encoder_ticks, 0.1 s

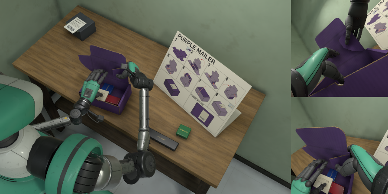R joints 32 24 -26 85 62 -52 27, 578 -58 949, -6 73 -68, 100 8 -1, 14, tips 15 35 122, 21 63 124, 4 65 124, -12 64 122, -28 66 109. L joints 12 12 -49 90 -79 -47 96, 532 11 888, 81 -1 -59, -59 0 -81, 96, tips 16 11 123, 21 -104 125, 4 -107 125, -13 -107 122, -28 -104 102. Torso joints 330. Base. Camera -190 -500 2103, 50 20 -84, 37 -93 0
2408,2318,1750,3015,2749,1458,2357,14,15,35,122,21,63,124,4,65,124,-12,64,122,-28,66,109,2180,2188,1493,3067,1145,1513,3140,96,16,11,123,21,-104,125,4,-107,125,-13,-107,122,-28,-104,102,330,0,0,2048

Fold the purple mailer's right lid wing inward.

2398,2314,1750,3032,2696,1474,2415,1,16,44,120,21,56,123,4,61,124,-12,61,122,-28,63,109,2182,2186,1489,3055,1135,1510,3153,96,18,21,119,21,-106,124,4,-106,125,-13,-107,121,-28,-104,102,330,0,0,2048
